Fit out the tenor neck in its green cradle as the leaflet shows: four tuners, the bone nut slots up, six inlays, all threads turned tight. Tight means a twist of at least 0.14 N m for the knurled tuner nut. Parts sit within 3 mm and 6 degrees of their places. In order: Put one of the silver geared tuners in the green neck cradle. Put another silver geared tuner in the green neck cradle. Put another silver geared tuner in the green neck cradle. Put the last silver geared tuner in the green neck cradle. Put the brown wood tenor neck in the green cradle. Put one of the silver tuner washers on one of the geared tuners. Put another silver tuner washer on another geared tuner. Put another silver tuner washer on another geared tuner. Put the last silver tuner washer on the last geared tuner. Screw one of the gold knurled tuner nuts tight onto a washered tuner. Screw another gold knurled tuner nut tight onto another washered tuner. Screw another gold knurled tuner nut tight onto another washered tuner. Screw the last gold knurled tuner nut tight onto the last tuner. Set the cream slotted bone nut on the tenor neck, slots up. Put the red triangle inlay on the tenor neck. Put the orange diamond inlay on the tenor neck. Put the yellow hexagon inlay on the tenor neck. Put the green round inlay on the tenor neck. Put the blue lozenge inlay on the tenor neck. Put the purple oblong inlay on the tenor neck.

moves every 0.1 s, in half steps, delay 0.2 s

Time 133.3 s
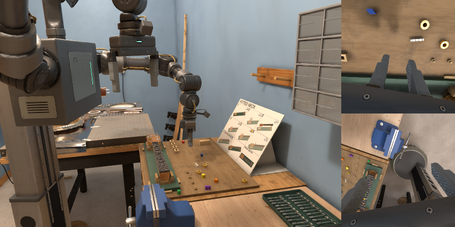C513 R475521411500600500428500431110e435439362 L518608529499600500506500400031e493515578

L547554465501438498500
L530550479501450498500
L515540492501466498500
L505522498501482498500
hold
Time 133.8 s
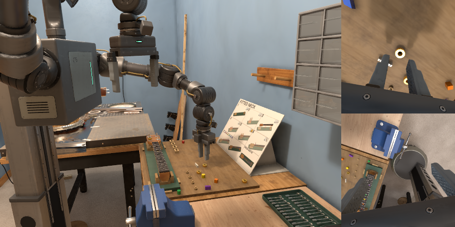C513 R476521411500600500428500431110e435439362 L532621518499600500558500419031e495526559

hold
hold
hold
L502512501
L499522502
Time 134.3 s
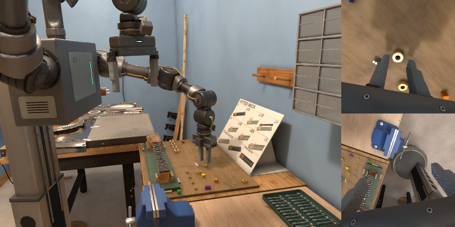C513 R475521411500600500428500431110e435439362 L532624518500600501565500424031e495529557

L497528501
L499526502
L499518502498502499500
hold
L500500500500500500500
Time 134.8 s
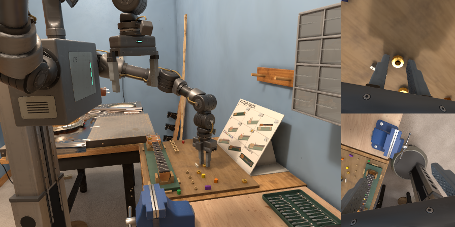C513 R475521411500600500428500431110e435439362 L532629518500600501565500424031e494532556

hold
L498498499500500500469
hold
hold
hold
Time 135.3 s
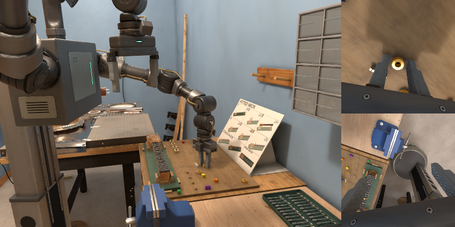C513 R475521411500600500428500431110e435439362 L532630518500600500564500423031e494532556

hold
L500500500
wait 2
L496478503500488500500
L491456509500476500500e505472531
L477442525500460500500e502466556
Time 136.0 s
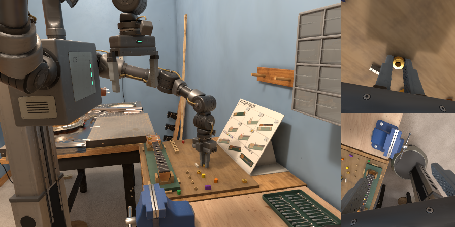C513 R475521411500600500428500431110e435439362 L532629518500600500564500423018e494532556

L457440540499446502500e496466575
L448444551499438502500e488456587
L439454560499436502500e487452584
L434464562499436502500e481456584
L431470563499436502500e475464583
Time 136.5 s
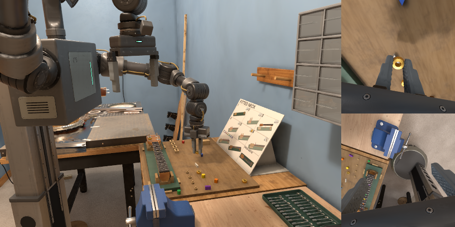C513 R475521411500600500428500431110e435439362 L523615527501600500591499459018e493523572

L430474565499438502500e470468579
L427478567501438503500e463476580
L427480567501440503500e460482576
L429484568500438500500e457478573
L429486566500440500500e454474569
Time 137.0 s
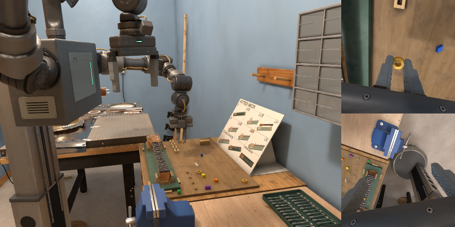C513 R475521411500600500428500431110e435439362 L505607544500600500599500515018e486514594

L429486566499440502500
L427490567499438502500
L429490566499438502500
L429492568500436500500
L429496566502436501500
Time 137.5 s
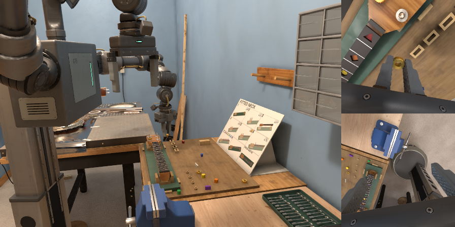C513 R475521411500600500428500431110e435440362 L486604562501600500576500565018e472510613

L430498565501436503500
L434500562499434502500e416494558
L442504554500434500500
L450508545500438500500
L469512529500452500500
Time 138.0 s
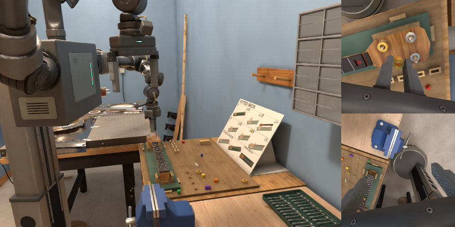C513 R475521411500600500428500431110e435440362 L470603578500600500532500595018e451510630

L485512513500470500500
L496508503
L501504498500496500500
hold
L500500500
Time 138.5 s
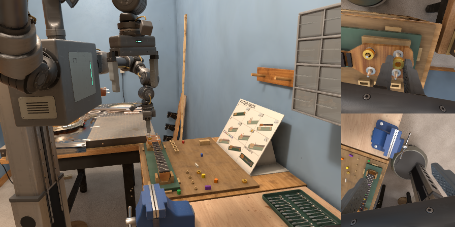C513 R475521411500600500428500431110e435440362 L462606584500600500495500600018e441511635

hold
hold
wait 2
L500502500
L498506499
L498508499
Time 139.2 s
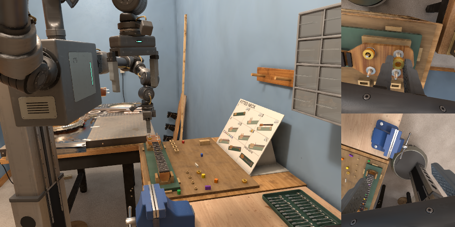C513 R475521411500600500428500431110e435440362 L462606584500600500495500600018e441511635

L500508500
L500510500
L500510500
L500510500
L500510500
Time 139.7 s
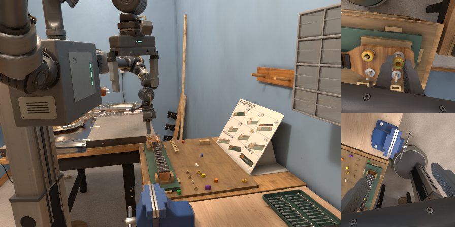C513 R475521411500600500428500431110e435440362 L462608584500600500495500600018e441512635

L500510500
L500508500
L500506500
hold
hold
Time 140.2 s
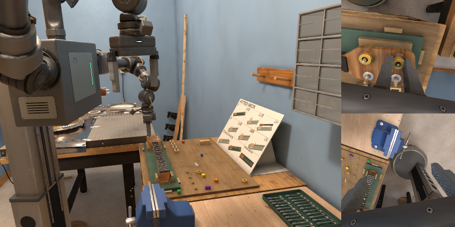C513 R475521411500600500428500431110e435440362 L462610584500600500495500600018e442513635

L500502500500546500500
L500502500500592500500
L500502500500614500500e504498495
L500502500500616500500
L500502500500616500500
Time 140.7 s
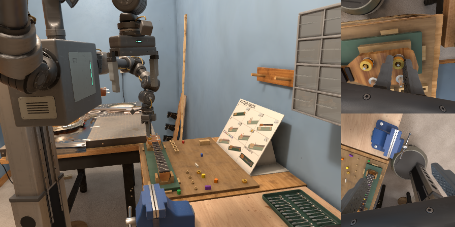C513 R475521411500600500428500431110e435440362 L462611584500600500527500596018e442514635

L500502500500616500500
L500502500500616500500e504500497
L500502500500614500500
L500502500500616500500
L500502500500616500500
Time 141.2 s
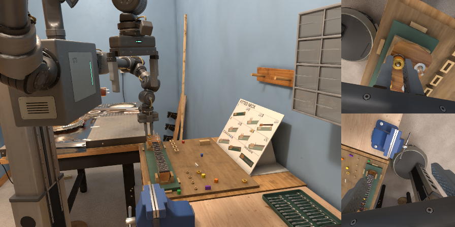C513 R475521411500600500428500431110e435440362 L462611584500600500594500535018e442514634

L500502500500616500500e502498501
L500502500500616500500
L500502500500616500500
L500502500498614499500
L500502500498614499500e497496501
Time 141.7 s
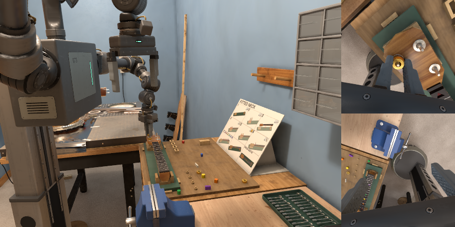C513 R475521411500600500428500431110e435440362 L462611584500600500570500428018e443514634

L500502500500614500500
L500502500500616500500
L500502500500614500500
L500502500500614500500
L500502500500616500500e502496501
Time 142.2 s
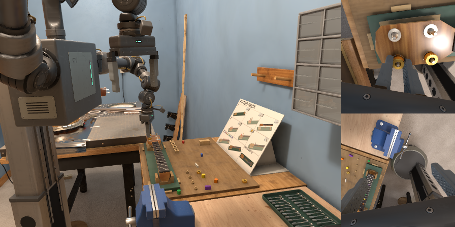C513 R475521411500600500428500431110e435440362 L462611584500600500473500404018e443513634

L500502500500616500500
L500502500500614500500
L500502500499614502500
L500502500499614502500
L500502500500614500500e502496501
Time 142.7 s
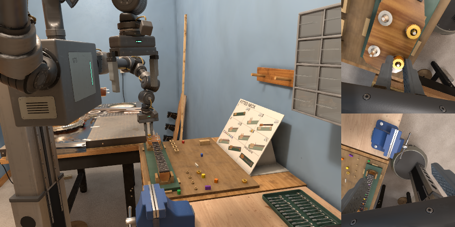C513 R475521411500600500428500431110e435440362 L462611584500600500406501466018e443513634

L500502500500608500510
L500502500500570500507
L500502500500526500500
hold
hold
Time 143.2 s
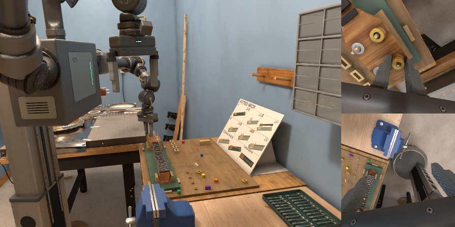C513 R475521411500600500428500431110e435440362 L462611584500600500421500562028e443513634

hold
L498500499500452500500
L500500500500406500500
L500500500500386500500
L500500500500386500500e503498499
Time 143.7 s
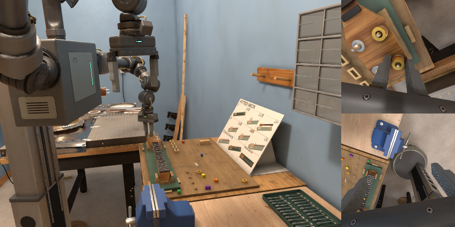C513 R475521411500600500428500431110e435440362 L462611584500600500415500553025e442514634

L500500500500386500500
L500498500500386500500
L498500499500384500500
L498500499500386500500e502496501
L500500500500386500500
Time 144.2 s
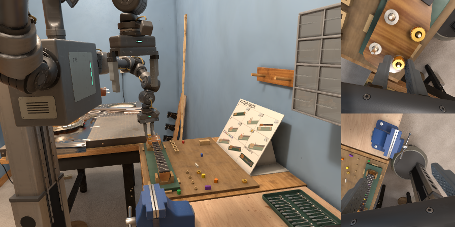C513 R475521411500600500428500431110e435440362 L462611584500600500417500445025e442514634

L502498501500386500500
L500500500500386500500
L500500500500386500500e501500498
L498500499500384500500
L500498500500384500500
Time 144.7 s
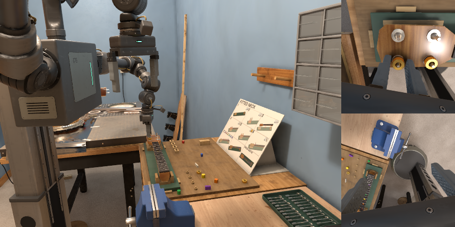C513 R475521411500600500428500431110e435440362 L462611584500600500505500400025e442514635

L500498500500386500500e501498498
L500500500500386500500
L500500500500386500500
L500500500500384500500
L500500500500384500500e504498497
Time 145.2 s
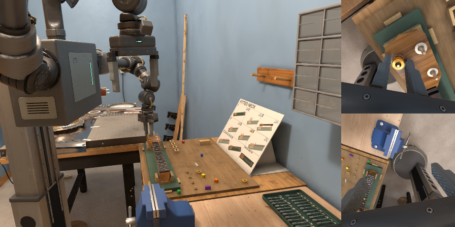C513 R475521411500600500428500431110e435440362 L462611584500600500589500455025e442514635

L500500500500386500500
L500500500500384500500
L498500499500384500500
L500500500500386500500e505494498
L500500500499386502500
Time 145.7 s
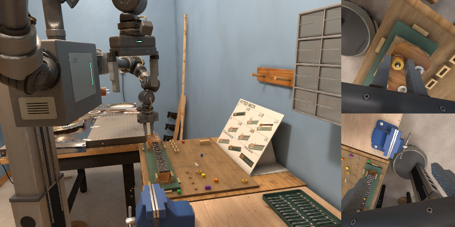C513 R475521411500600500428500431110e435440362 L462611584500600500583500555025e442514635

L501498498500386500500
L498500499500392500500
L500500500500432500500
L500500500500474500500
hold
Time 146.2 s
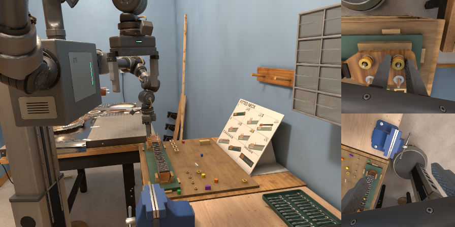C513 R475521411500600500428500431110e435440362 L462611584500600500507500600025e443514634

L500500500500500500474
hold
hold
hold
hold
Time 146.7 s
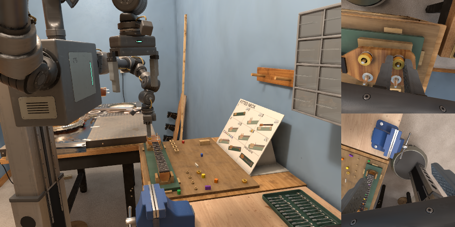C513 R475521411500600500428500431110e435440362 L462611584500600500495500600019e443514634

hold
L500498500500546500500
L500498500500594500500
L500500500500614500500e502494501
L500500500500614500500
L500500500500614500500
L500500500500614500500
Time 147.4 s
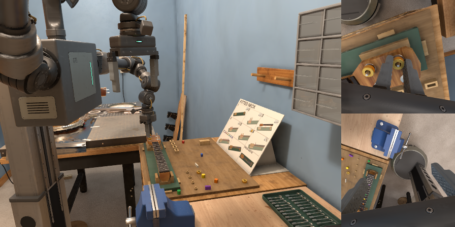C513 R475521411500600500428500431110e435440362 L462611584500600500547500588018e442514634

L500500500500614500500
L500500500500616500500e503498499
L500500500500616500500
L500500500500616500500
L500500500500614500500
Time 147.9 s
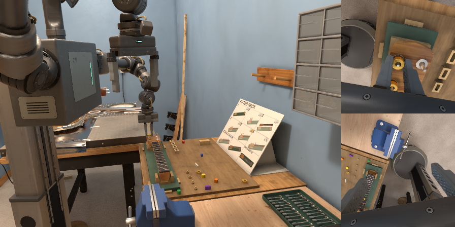C513 R475521411500600500428500431110e435440362 L462611584500600500600500504018e442514634

L500500500500614500500e501496503
L500500500501614498500
L500500500501614498500
L500500500500616500500
L500500500500616500500e500498500
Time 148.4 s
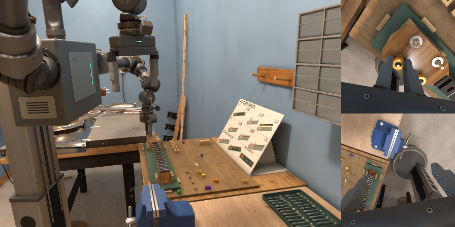C513 R475520411500600500428500431110e435439362 L462611584500600500562500422018e443514634

L500500500500614500500
L500500500500614500500
L500500500500614500500
L500500500500614500500e502496501
L500500500500614500500
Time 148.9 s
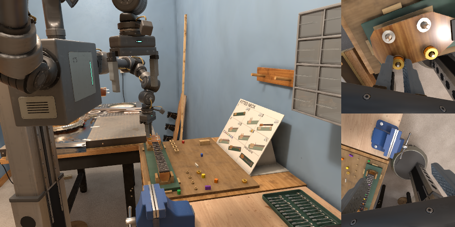C513 R475521411500600500428500431110e435439362 L462611584500600500454500411018e442514634

L500500500500614500500
L500500500500614500500
L500500500500614500500e502496501
L500500500500616500500
L500500500500608500510
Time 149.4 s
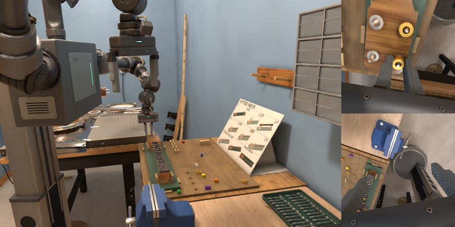C513 R475521411500600500428500431110e435440362 L462611584500600500400500495018e442514634

L500500500500568500507
L500500500500526500500
hold
hold
hold
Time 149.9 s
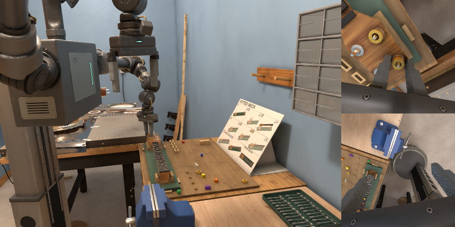C513 R475521411500600500428500431110e435440362 L462611584500600500423500563025e443514634

L500500500500454500500
L500500500500406500500
L500500500500386500500e502494501
L500498500500386500500
L500498500500386500500
L498500499500384500500
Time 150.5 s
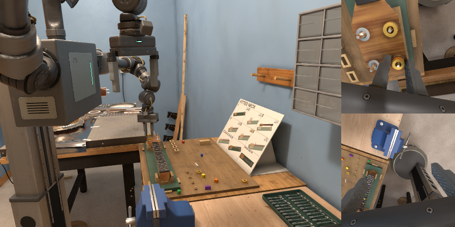C513 R475521411500600500428500431110e435440362 L462611584500600500401500515025e443514634

L498500499500384500500
L500500500500384500500e503496499
L500500500500386500500
L500498500500386500500
L500498500500388500500
